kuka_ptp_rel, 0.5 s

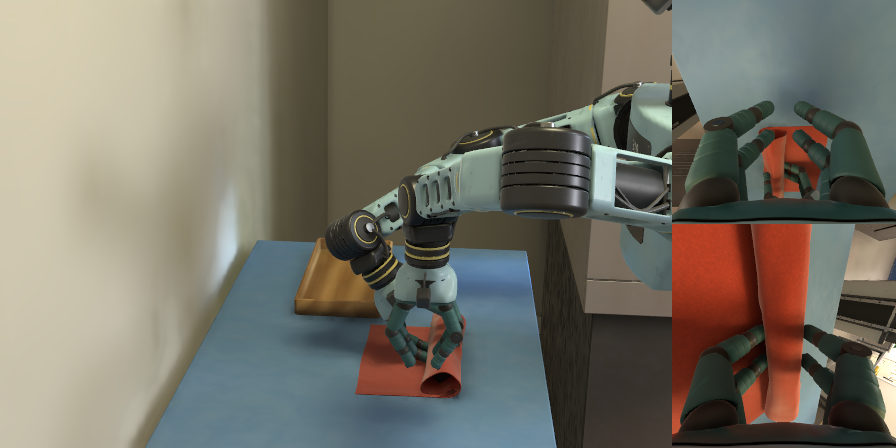R joints 70 15 -89 68 -75 102 55, 386 -52 29, -62 0 -78, -78 0 63, 33, tips 19 -24 131, 19 25 131, -19 25 131, -19 -24 131. L joints 116 43 -124 119 -81 68 68, 404 152 106, 0 0 -100, 100 -1 0, 20, tips 18 18 131, 19 -18 131, -19 -18 131, -19 18 131. Torso joints 719. Base. Camera 363 1564 754, 11 -94 -31, -99 -12 0

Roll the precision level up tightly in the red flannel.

R: PTP_REL {A1 6.52, A2 10.66, A3 -1.30, A4 27.55, A5 -14.77, A6 -11.61, A7 15.44}
R: GRIP(42.1)
R: SET_thumb({thumb_x -0.1, thumb_y -3.0, thumb_z 0.3})
R: SET_index({index_x 0.0, index_y 3.5, index_z 0.5})
R: SET_middle({middle_x 0.0, middle_y 4.7, middle_z 0.7})
R: SET_ring({ring_x 0.0, ring_y -3.5, ring_z 0.6})
L: PTP_REL {A1 0.10, A2 0.05, A3 0.01, A4 0.21, A5 -0.04, A6 0.02, A7 0.17}
L: GRIP(19.6)
